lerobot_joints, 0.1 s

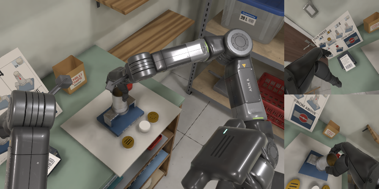R joints 146 47 -116 106 -96 79 -104, 558 -242 156, 0 1 -100, 94 -34 -1, 45, tips 15 16 124, 24 76 125, 6 76 125, -10 40 62, -21 39 56. L joints 132 21 -77 73 79 -97 50, 601 91 298, 0 0 -100, -100 0 0, 96, tips 15 12 123, 21 -106 124, 4 -106 125, -13 -107 122, -28 -104 102. Torso joints 143. Base. Camera 199 253 858, 31 -58 -76, -87 -49 2
{"right_j1.pos": 146.3, "right_j2.pos": 46.9, "right_j3.pos": -115.8, "right_j4.pos": 105.8, "right_j5.pos": -96.3, "right_j6.pos": 79.1, "right_j7.pos": -104.3, "right_grip.pos": 47, "right_thumb_x.pos": 14.6, "right_thumb_y.pos": 15.9, "right_thumb_z.pos": 124.3, "right_index_x.pos": 24.0, "right_index_y.pos": 76.2, "right_index_z.pos": 125.3, "right_middle_x.pos": 6.0, "right_middle_y.pos": 76.0, "right_middle_z.pos": 125.3, "right_ring_x.pos": -10.0, "right_ring_y.pos": 40.0, "right_ring_z.pos": 62.2, "right_little_x.pos": -20.7, "right_little_y.pos": 38.9, "right_little_z.pos": 56.1, "left_j1.pos": 131.6, "left_j2.pos": 21.2, "left_j3.pos": -76.7, "left_j4.pos": 72.5, "left_j5.pos": 79.3, "left_j6.pos": -97.3, "left_j7.pos": 49.7, "left_grip.pos": 100, "left_thumb_x.pos": 15.1, "left_thumb_y.pos": 12.0, "left_thumb_z.pos": 123.1, "left_index_x.pos": 21.1, "left_index_y.pos": -105.6, "left_index_z.pos": 124.2, "left_middle_x.pos": 4.0, "left_middle_y.pos": -106.2, "left_middle_z.pos": 125.3, "left_ring_x.pos": -12.5, "left_ring_y.pos": -106.9, "left_ring_z.pos": 121.5, "left_little_x.pos": -28.1, "left_little_y.pos": -104.4, "left_little_z.pos": 102.2, "t1.pos": 142.9, "forward.pos": 0.0, "left.pos": 0.0, "turn_left.pos": 0.0}

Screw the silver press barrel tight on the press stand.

{"right_j1.pos": 146.6, "right_j2.pos": 35.8, "right_j3.pos": -119.0, "right_j4.pos": 99.1, "right_j5.pos": -92.3, "right_j6.pos": 94.2, "right_j7.pos": -75.8, "right_grip.pos": 32, "right_thumb_x.pos": 16.3, "right_thumb_y.pos": 31.4, "right_thumb_z.pos": 121.6, "right_index_x.pos": 22.9, "right_index_y.pos": 67.0, "right_index_z.pos": 123.7, "right_middle_x.pos": 5.9, "right_middle_y.pos": 66.3, "right_middle_z.pos": 123.0, "right_ring_x.pos": -10.0, "right_ring_y.pos": 40.0, "right_ring_z.pos": 59.5, "right_little_x.pos": -20.3, "right_little_y.pos": 38.9, "right_little_z.pos": 54.2, "left_j1.pos": 131.8, "left_j2.pos": 21.2, "left_j3.pos": -76.6, "left_j4.pos": 72.5, "left_j5.pos": 79.3, "left_j6.pos": -97.4, "left_j7.pos": 49.7, "left_grip.pos": 100, "left_thumb_x.pos": 15.1, "left_thumb_y.pos": 12.0, "left_thumb_z.pos": 123.1, "left_index_x.pos": 21.1, "left_index_y.pos": -105.6, "left_index_z.pos": 124.2, "left_middle_x.pos": 4.0, "left_middle_y.pos": -106.2, "left_middle_z.pos": 125.3, "left_ring_x.pos": -12.5, "left_ring_y.pos": -106.9, "left_ring_z.pos": 121.5, "left_little_x.pos": -28.1, "left_little_y.pos": -104.4, "left_little_z.pos": 102.2, "t1.pos": 142.0, "forward.pos": -0.3, "left.pos": -0.1, "turn_left.pos": 0.0}
